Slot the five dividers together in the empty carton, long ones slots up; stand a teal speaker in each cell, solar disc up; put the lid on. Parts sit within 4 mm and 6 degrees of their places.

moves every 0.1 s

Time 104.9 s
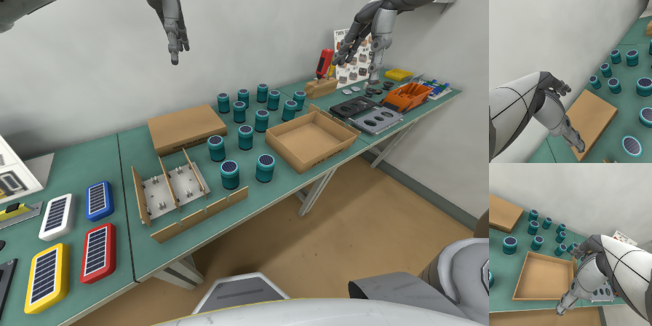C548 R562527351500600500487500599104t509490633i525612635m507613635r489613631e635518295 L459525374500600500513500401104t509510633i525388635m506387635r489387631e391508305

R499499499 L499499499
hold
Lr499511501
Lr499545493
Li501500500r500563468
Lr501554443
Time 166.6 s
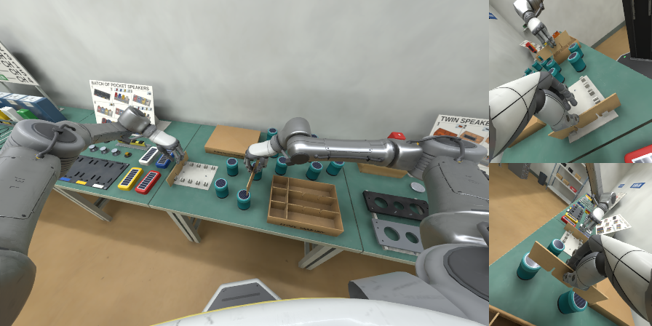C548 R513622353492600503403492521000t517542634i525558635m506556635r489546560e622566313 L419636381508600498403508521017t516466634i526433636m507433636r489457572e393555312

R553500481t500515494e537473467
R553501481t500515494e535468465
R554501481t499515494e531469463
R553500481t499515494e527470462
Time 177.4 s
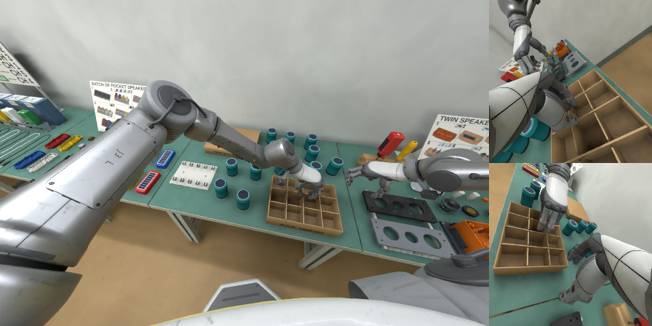C548 R607621331500600500433500574067t512509634i525592635m507593635r489543571e645509255 L560631333512599499402512519021t515469634i526432635m507431635r489456566e458541325

L499472499t498512500i500487500m500488501r500501506
L499484499t498512500i500488500m500489500
L500493499t498512500i500489500m500489500r500500503
Lt498511500i500489500m500489500
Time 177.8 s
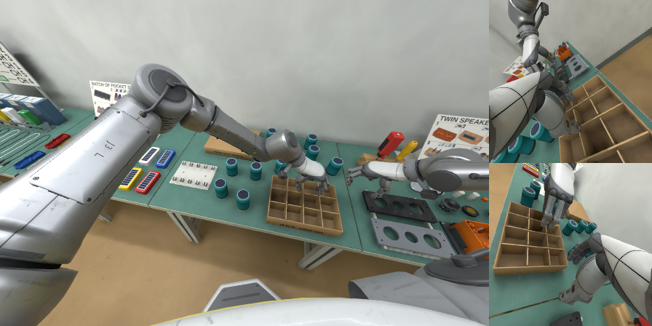C548 R607621331500600500433500574067t512509634i525592635m507593635r489543571e645509255 L561625333512599499402512518050t513483634i526417635m507417635r489456571e457534325

L499499498t498511499i500489500m500489500
Lt499507500m500492500
Lt500503500
hold
hold
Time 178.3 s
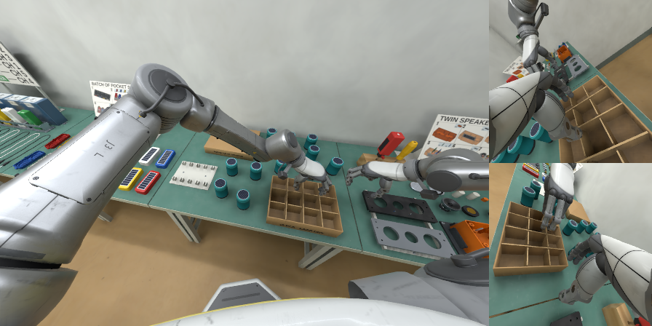C548 R607621331500600500433500574067t512509634i525592635m507593635r489543571e645509255 L561625333512599499402512519068t512491634i526407635m507407635r489456571e457534325

B502505494
B507514484
B513524472
B518534461
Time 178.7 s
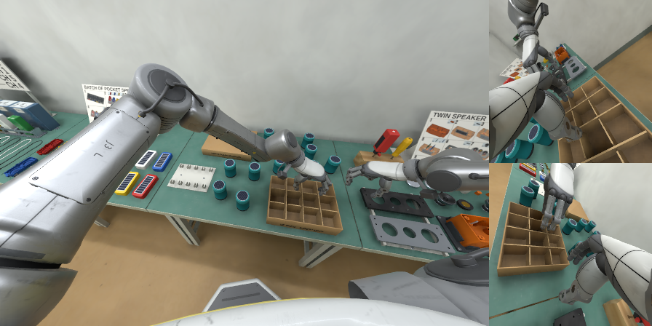C548 R606621332500600500433499574067t512509634i525592635m507593635r489543571e643509255 L560625333511599499402511519068t512491634i526407635m507407635r489456571e455534325

B522542451
B526548443
B529553437
B531556434
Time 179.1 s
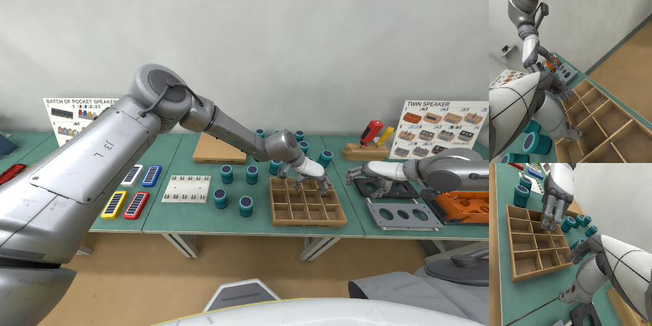C548 R607621332500600500433500574067t512509634i525592635m507593635r489543571e645509255 L560625333512599499402512519068t512491634i526407635m507407635r489456571e457534325

B531556434
B530555436
B528552439
B525546445
